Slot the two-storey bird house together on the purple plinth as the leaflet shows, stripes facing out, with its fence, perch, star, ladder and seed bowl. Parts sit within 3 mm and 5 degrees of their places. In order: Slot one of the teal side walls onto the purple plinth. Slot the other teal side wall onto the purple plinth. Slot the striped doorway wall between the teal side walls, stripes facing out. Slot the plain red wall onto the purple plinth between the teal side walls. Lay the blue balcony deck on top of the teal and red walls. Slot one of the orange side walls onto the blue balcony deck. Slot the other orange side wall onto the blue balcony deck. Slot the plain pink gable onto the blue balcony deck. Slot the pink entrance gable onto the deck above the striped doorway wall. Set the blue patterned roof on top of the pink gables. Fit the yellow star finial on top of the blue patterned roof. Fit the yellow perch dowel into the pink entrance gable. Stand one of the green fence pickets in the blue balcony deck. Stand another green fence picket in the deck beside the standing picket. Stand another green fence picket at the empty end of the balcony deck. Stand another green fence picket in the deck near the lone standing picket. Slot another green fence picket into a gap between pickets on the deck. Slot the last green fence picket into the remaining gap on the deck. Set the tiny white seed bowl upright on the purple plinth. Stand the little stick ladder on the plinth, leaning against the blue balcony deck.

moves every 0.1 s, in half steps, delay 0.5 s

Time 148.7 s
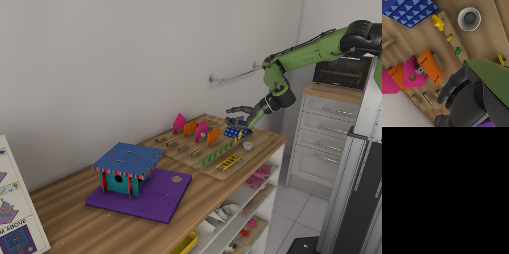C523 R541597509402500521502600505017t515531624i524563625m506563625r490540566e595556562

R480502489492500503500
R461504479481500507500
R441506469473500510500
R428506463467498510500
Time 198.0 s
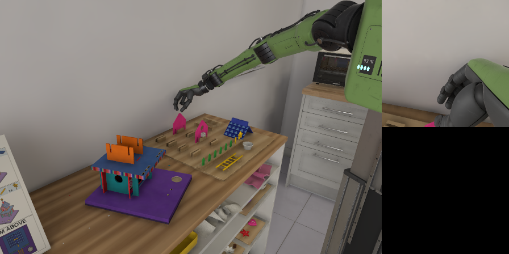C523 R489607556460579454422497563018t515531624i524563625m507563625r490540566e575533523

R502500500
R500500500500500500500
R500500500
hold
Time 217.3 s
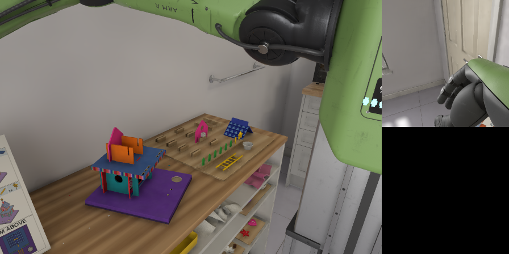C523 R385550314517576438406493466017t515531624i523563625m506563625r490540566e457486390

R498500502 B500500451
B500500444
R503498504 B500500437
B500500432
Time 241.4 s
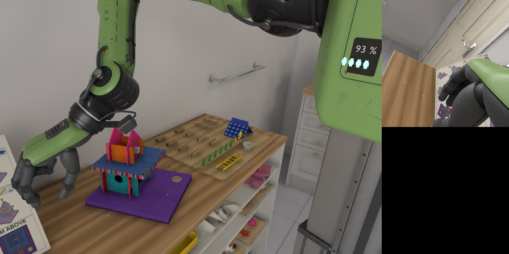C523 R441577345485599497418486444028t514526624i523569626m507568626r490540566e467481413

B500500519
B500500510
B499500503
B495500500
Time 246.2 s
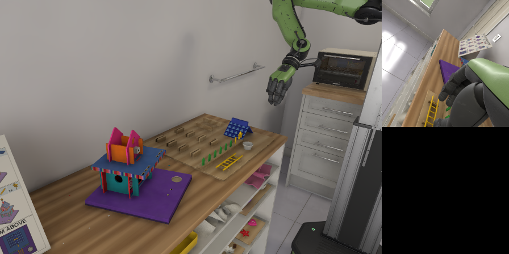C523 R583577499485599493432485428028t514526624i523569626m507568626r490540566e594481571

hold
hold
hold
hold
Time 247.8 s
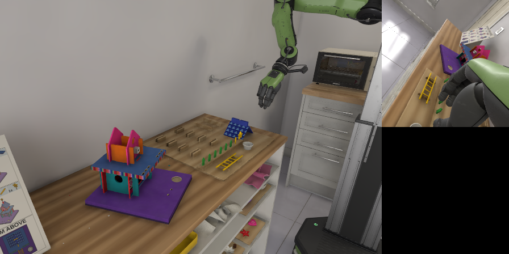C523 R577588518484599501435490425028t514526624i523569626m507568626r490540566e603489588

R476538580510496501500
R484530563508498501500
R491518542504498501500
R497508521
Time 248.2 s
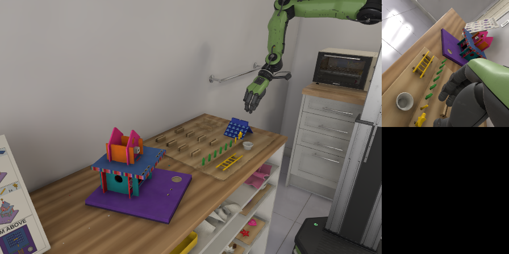C523 R567598534483598508437495422028t514526624i523569626m507568626r490540566e607496595

R501502506502500500500
hold
hold
hold
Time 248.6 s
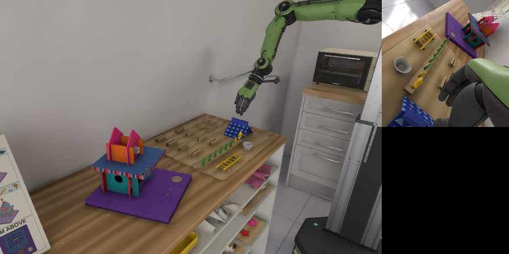C523 R562606550482597515440501420028t514526624i523569626m507568626r490540566e611501600

hold
R500504500
R500514498e500516500
R500524498e500526500
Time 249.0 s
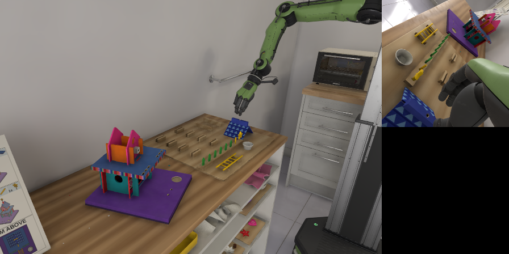C523 R561607553482597516440502420028t514526624i523569626m507568626r490540566e612502601

R500524498e500524500
hold
R500502500
hold
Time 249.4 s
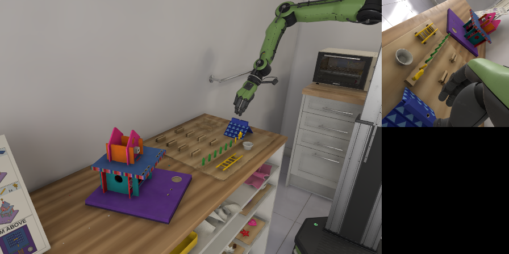C523 R561608553482597516440502420028t514526624i523569626m507568626r490540566e612502601

hold
hold
hold
R500510500e500512500
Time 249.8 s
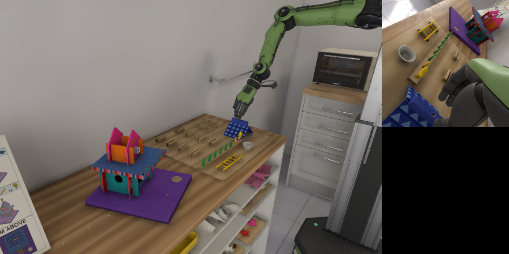C523 R561612553482597516440502420028t514526624i523569626m507568626r490540566e612507600

R500526500e500528500
R500538498e500540500
R500536498e500538500
R500524498e500524500
hold
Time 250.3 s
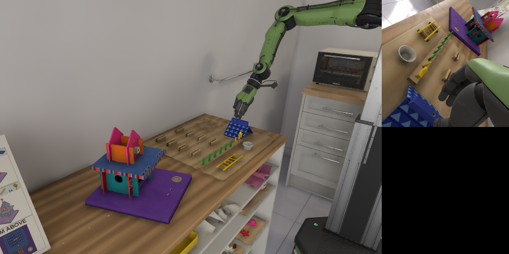C523 R561612553482597516440502420028t514526624i523569626m507568626r490540566e612507601

hold
hold
hold
hold
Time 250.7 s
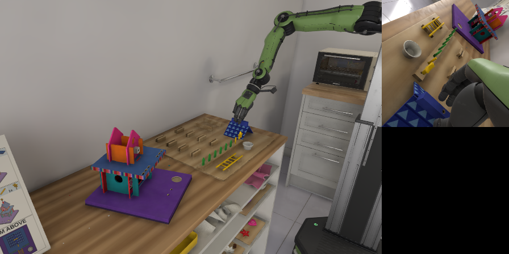C523 R561619553482597516440502420028t514526624i523569626m507568626r490540566e612513601

Rt501505500i500494500m500494500
hold
Rt500505500i500494500m500494500
Rt500504500i500494500m500494500
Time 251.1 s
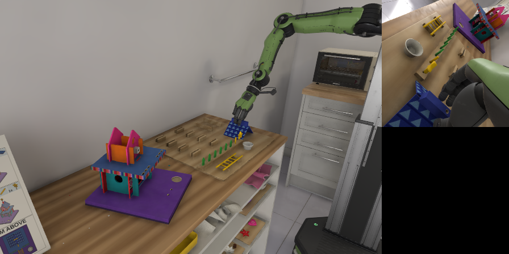C523 R561620553482597516440502420028t514526624i523569626m507568626r490540566e612514601

Rt500503500i500494500m500494500
Rt500504500i500494500m500494500
Rt500504500i500494499m500494499
Rt500501500i500498499m499498499
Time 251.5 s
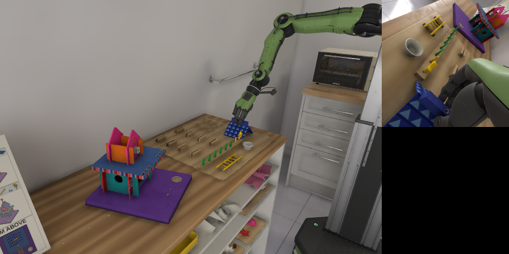C523 R561620553482597516440502420019t515530624i523564626m507563626r490540566e612514601

Rt501506498i499497499m499497498r500500499
Rt501511496i499496498m499496497r500500497
Rt501513496i499495498m500495497
Rt501511497r500500497
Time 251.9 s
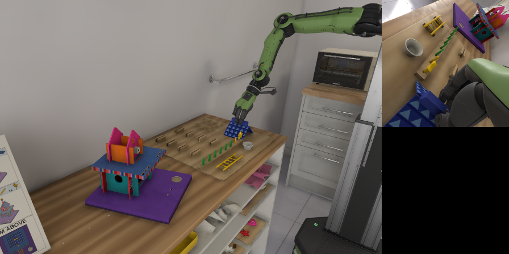C523 R561620553482597516440502420010t515533625i524557626m507557626r490540566e612514601

Rt501511497i499494498m500494498r500500497
hold
Rr500501497
R500496500
R500482500r500501497e500484500
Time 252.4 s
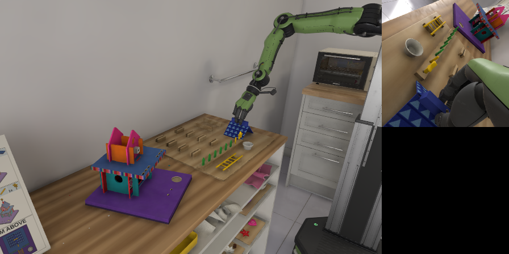C523 R561620553482597516440502420008t515534624i524557625m506556625r490540564e612515601

R500466500e500468502
R502456500e500458500
R502458500r500501498e502458502
R502468500e502470502
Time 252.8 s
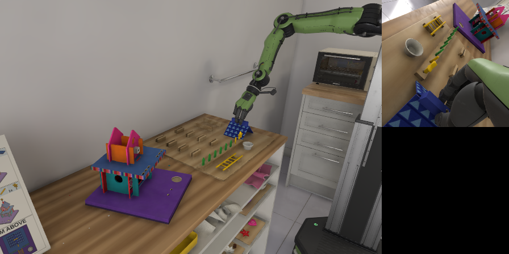C523 R561620553482597516440502420008t515534624i524556625m507556625r490540560e612515601

hold
hold
hold
hold
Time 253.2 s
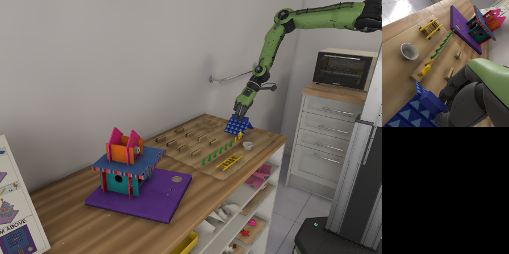C523 R561614553482597516440502420008t515534624i524556625m507556626r490541557e612508600

hold
R478488503504492501500
R452474506508484503500
R430460501511478505500
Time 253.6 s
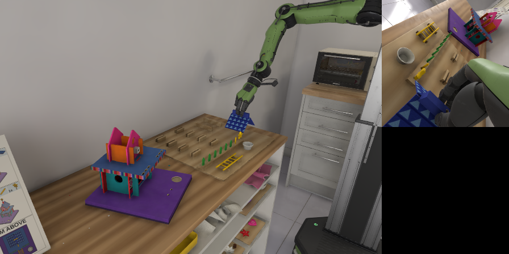C523 R561610553482597516440502420008t515534624i524556625m507556626r490542556e612505601

R421450496511474505500
R420440489511474505500
R425434480509474505500
R432426473504476503500
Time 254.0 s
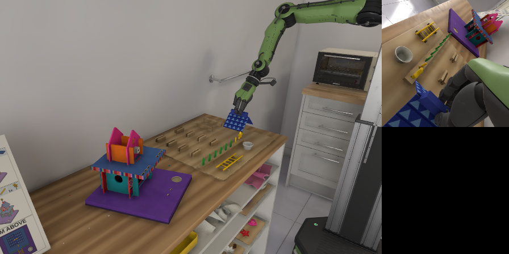C523 R558608554480596517443503418008t515534624i524556625m507556626r490542556e611503600

R439424468502478502500
R447418465500480500500
R455414464496484499500
R465408464489488495500
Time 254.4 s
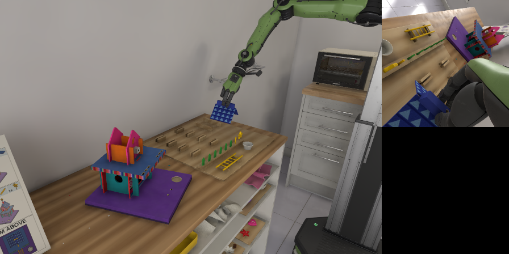C523 R541597552473594520459508409008t515534624i524556625m507556626r490542556e604495590

R475408467485490494500
R487426478485494494500
R496452486489498495500
R499476494494500497500
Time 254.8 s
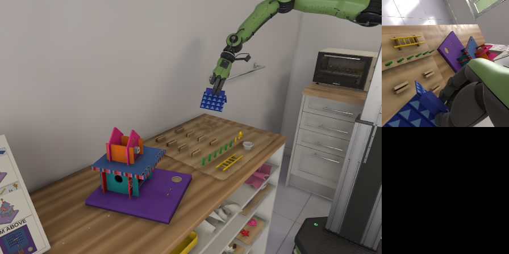C523 R528580545470594516475508404008t515534624i524556625m507556626r490542556e600487580

hold
hold
hold
R502500500
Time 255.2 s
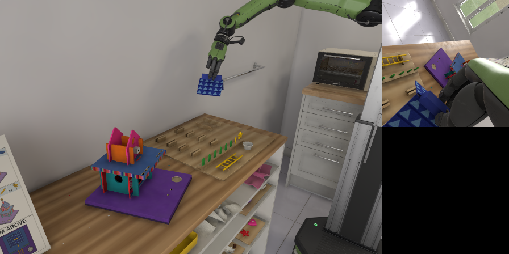C523 R524563538473596505481500402008t515534624i524556625m507556626r490542556e599482576

B504500500
B512500500
B521500500
B529500500
B536500500
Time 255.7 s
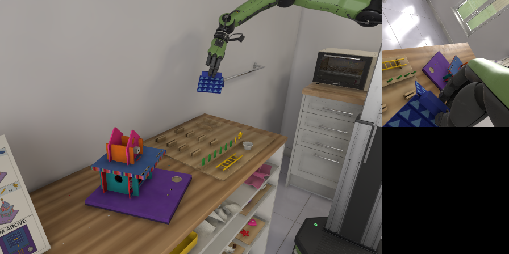C523 R524561538474597503481498402008t515534624i524556625m507556626r490542556e600481577

B544500500
B550500500
B556500499
B561500499
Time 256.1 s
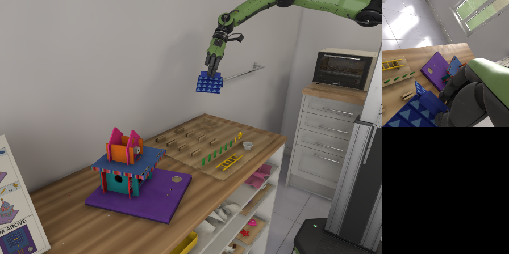C523 R522561535474597503481498402008t515534624i524556625m507556626r490542556e597481573

B565500499
B568500500
B570500500
B571500500
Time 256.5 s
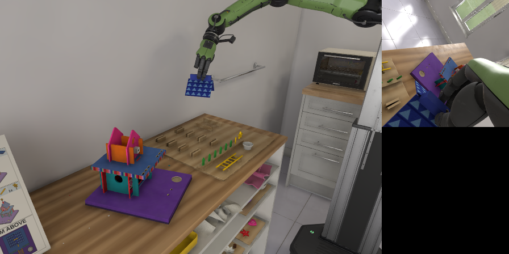C523 R510561520474597503481498402008t515534624i524556625m507556626r490542556e586481559

Rt501512496r500501500 B571500500
B570500499
B567500499
B564500500
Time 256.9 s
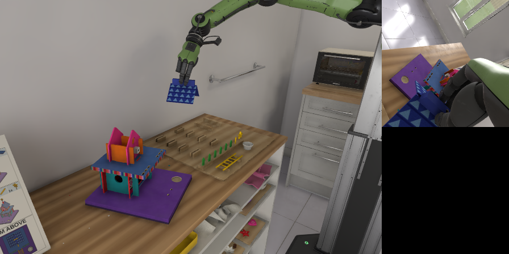C523 R493561498474597503481498402008t515534624i524556625m507556626r490542556e569481537

B559500500
B554500500
B549500499
B542500500
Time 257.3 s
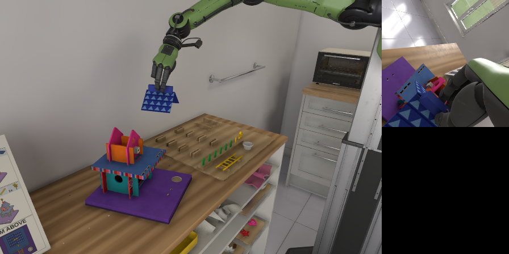C523 R474561474474597503480498402008t515534624i524556625m507556626r490543556e550481513

B534500500
B526500500
B518500500
B510500500
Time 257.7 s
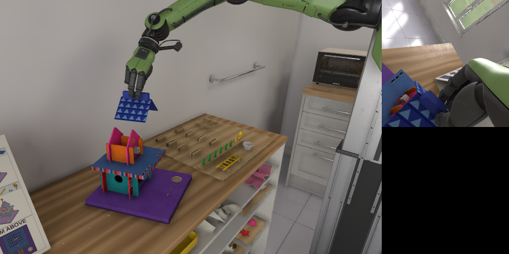C523 R458561453475597503480498402008t515534624i524556625m507556626r490543556e535481492

hold
hold
hold
hold
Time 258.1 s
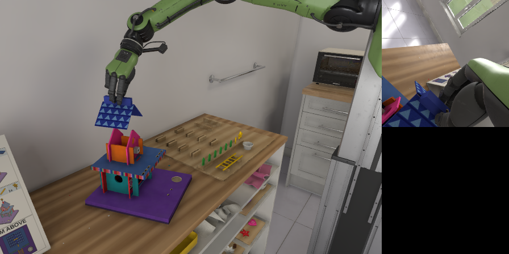C523 R449561441475597504480498402008t515534624i524556625m507556626r490543556e525481480

hold
R517540506500504500500
R532572516498508500500
R528556514
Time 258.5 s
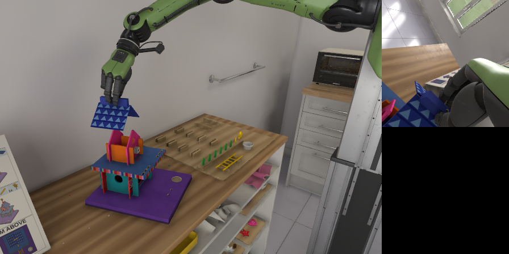C523 R447561439474597503480498402008t515534624i524556625m507556626r490543556e524481478

R511518507500502502500
hold
hold
hold
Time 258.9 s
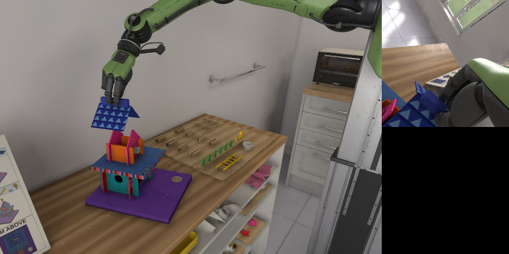C523 R449564440474597504479498402008t515534624i524556625m507556626r490543556e524482479

R500500500
hold
hold
hold
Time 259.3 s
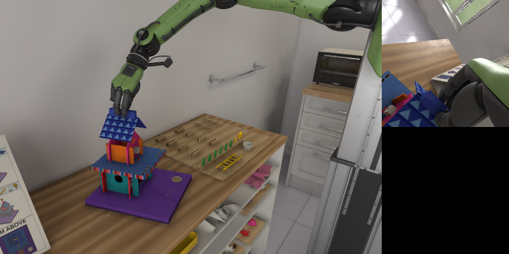C523 R452571442474596504476497403008t515534624i524556625m507556626r490543556e525485483

hold
hold
R500504500e500506498
R500516500e500518498
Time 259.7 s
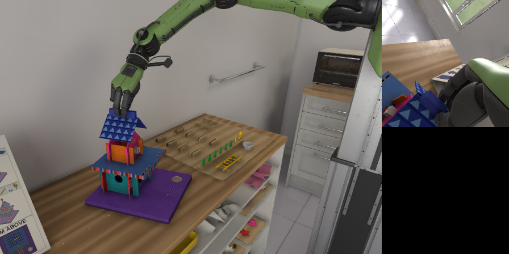C523 R452571442474596504477498403008t515534624i524556625m507556626r490543556e525485483

R500532500e500532500
R500540498e500540500
R500538498e500540498
R500524498e500528498
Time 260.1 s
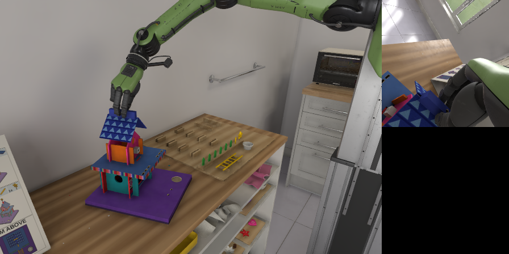C523 R452571442474596504477498403008t515534624i524556625m507556626r490543556e525485483

R500508500e500512500
hold
hold
hold
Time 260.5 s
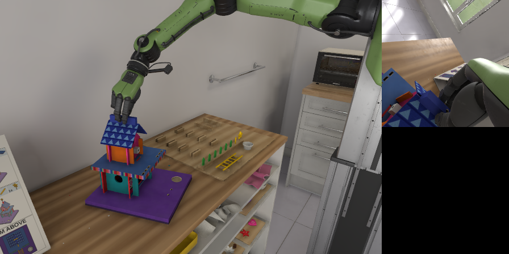C523 R452577442474596504477498403008t515534624i524556625m507556626r490543556e525491483

Rt500510497i499496499m499495498
Rt500504499i500498500m500498499
Rt500499500i500501500m500501500
Rt500498500i500502500m500502500
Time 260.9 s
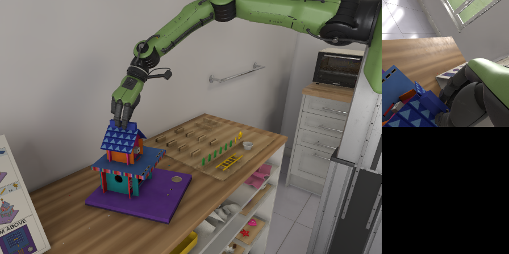C523 R452580442474596504477498403008t515534624i524556625m507556626r490543556e525494482

Rt500497500i500503500m500503500
Rt500496500i500504500m500504500
Rt500492500i500510500m500511500r500498504
Rt500495500r500499505
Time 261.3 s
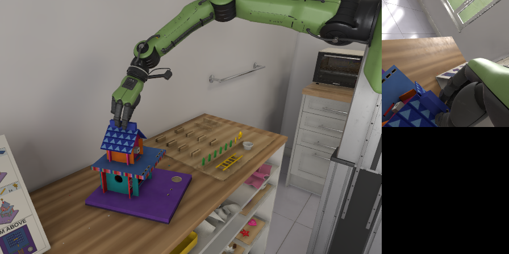C523 R452581442474596504477498403009t515533624i524557626m507557626r490543556e525494483

Rm500506499r500499505
Rr500499505
Rr500499505
Rr500499504
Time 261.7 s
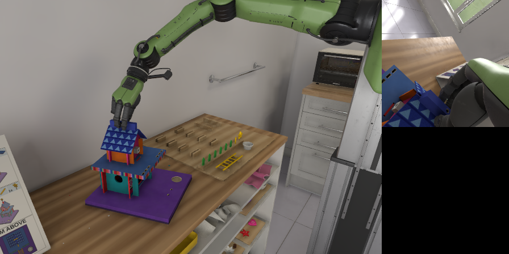C523 R452581442474596504477498403017t515529624i524561626m507561626r490543556e525494483

hold
hold
R500496500
R500484500e500486500
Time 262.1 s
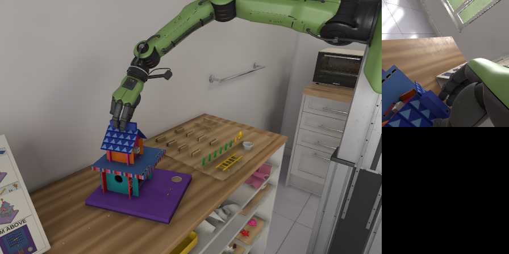C523 R452581442474596504477498403029t515525624i524569626m507569625r490541563e525494483

R502468500e500468500
R502456500e500456500
R504458499e500458500
R502468500e500468500
R502484500e500486500
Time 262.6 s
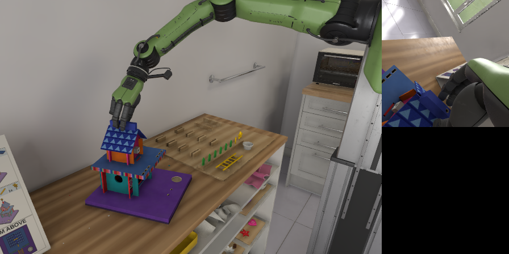C523 R452580442474597504477498403029t515525624i524569626m507569625r490540566e525494483

R500496500
hold
hold
hold
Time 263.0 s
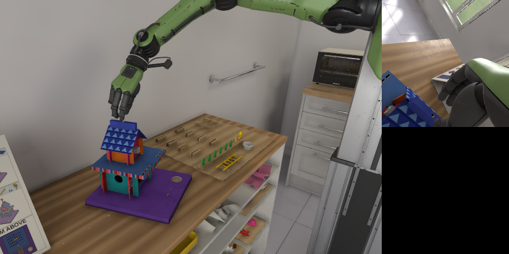C523 R452571442474596504477498403029t515525624i524569626m507569625r490540566e525486482

hold
Rt500497501i499504501m499497499
Rt500486502i498516502m498485488
Rt500473501i496528500m499475469
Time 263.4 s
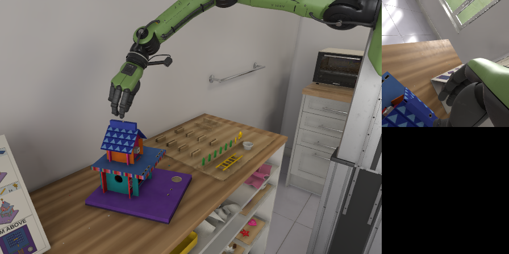C523 R452570442474596504477498403029t515525624i524569626m507569625r490540566e525484483

Rt500469498i495530497m500481462
Rt500476497i494520496m501492469
Ri495509497m501499480
hold
hold
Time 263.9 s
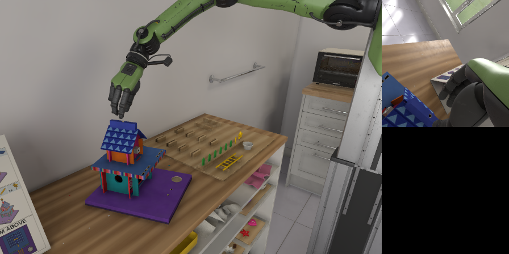C523 R452570442474596504477498403033t515521625i523575627m505563622r490540566e525484483

hold
Rm500500499 B499500500
B494500500
B486500500
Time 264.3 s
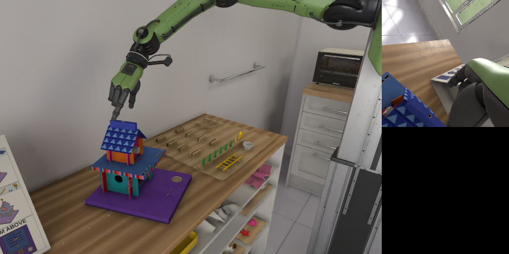C523 R452570442474596504477498403071t515489623i516605624m506544579r490540566e525484483

B476500500
B467500500
B459500501
B452500501
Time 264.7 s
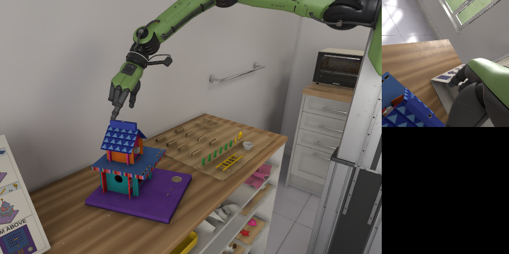C523 R452570442474596504477498403072t515488623i515605624m506544575r490540566e525484483

B445500501
B439500501
B435500501
B433500501
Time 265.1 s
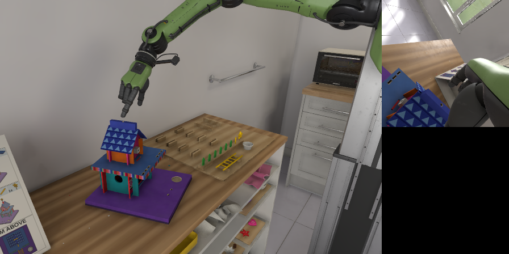C523 R459571451474596504477498403072t515488623i515605624m506544574r490540566e531484490

B431500501
B429500501
B430500501
B433500501
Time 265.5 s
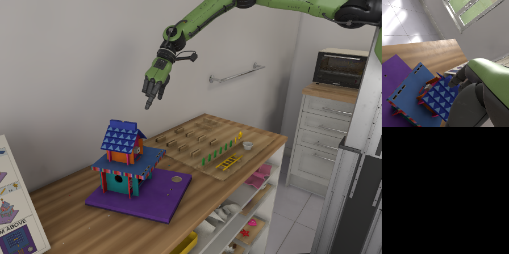C523 R474571469474596504477498403072t515488623i515605624m506544574r490540566e545484508

B436500501
B439500501
B445500501
B452500500
